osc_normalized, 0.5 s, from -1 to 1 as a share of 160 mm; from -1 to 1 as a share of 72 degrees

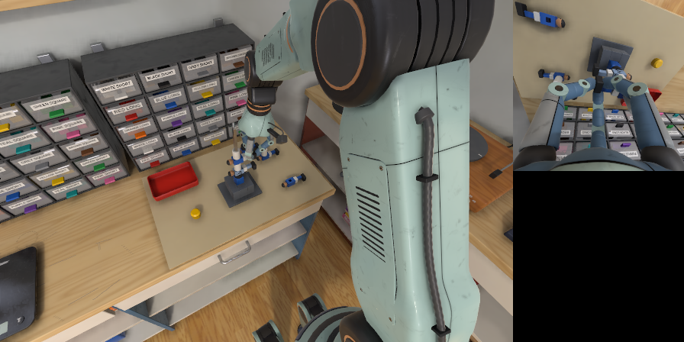R 476 -42 167, 1 12 -99, 27 96 11, 10, tips 0 -13 145, 12 7 146, -11 6 146. Base. Head -28 52. Camera 42 175 693, 55 -29 -78, -47 -88 0

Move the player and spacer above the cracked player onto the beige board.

[0.003, 0.005, 0.120, -0.006, 0.003, 0.000, 1.00, 0.000, 0.000, 0.000, 0.000, 0.000, 0.000, 0.000, 0.000, 0.000, 0.000, 0.000, 0.000, 0.000, 0.000]
